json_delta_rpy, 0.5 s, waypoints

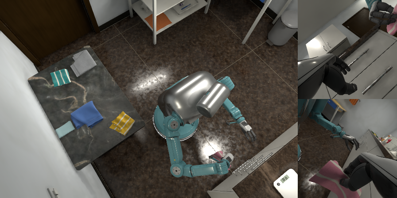R 542 -63 793, 0 1 -100, 4 100 1, 4, tips 15 30 124, 21 48 125, 4 49 125. L 551 209 739, 87 -14 -48, -47 8 -88, 42, tips 15 -18 125, 21 -75 126, 4 -75 125. Base. Camera 407 -558 2409, -31 19 -93, 59 81 -3

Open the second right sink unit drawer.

{"right": {"position": {"x": -6.0, "y": 5.3, "z": 23.8}, "rotation": {"roll": 0.0, "pitch": 0.0, "yaw": 0.6}, "grip": 0.00, "thumb": {"thumb_x": 0.7, "thumb_y": 10.2, "thumb_z": -2.3}, "index": {"index_x": -0.9, "index_y": -6.5, "index_z": -2.7}, "middle": {"middle_x": 0.3, "middle_y": -3.5, "middle_z": -1.7}}, "left": {"position": {"x": 69.2, "y": -38.7, "z": -40.2}, "rotation": {"roll": -0.5, "pitch": -3.0, "yaw": 4.7}, "thumb": {"thumb_x": 0.1, "thumb_y": 0.3, "thumb_z": 0.0}, "index": {"index_x": 0.0, "index_y": -0.1, "index_z": 0.0}, "middle": {"middle_x": 0.0, "middle_y": -0.1, "middle_z": 0.0}}, "base": {"forward": -0.1, "left": 0.1, "turn_left": 0.0}}
